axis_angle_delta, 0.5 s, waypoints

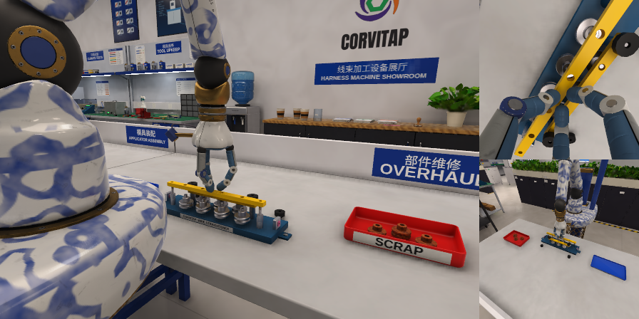R 406 11 909, 1 2 -100, 100 0 1, 12, tips 0 -7 146, 13 11 148, -12 11 146. Base. Camera -94 -361 1111, 84 50 -22, 52 -86 0

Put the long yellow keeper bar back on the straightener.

position: 0.0 0.0 -0.8; rotation: -1.00 -0.07 -0.02 0.2; gripper: 0.0; thumb: 0.0 1.5 -0.9; index: -0.5 -1.2 -0.4; middle: 0.0 -0.9 -0.2
base: 0.0 0.0 0.0
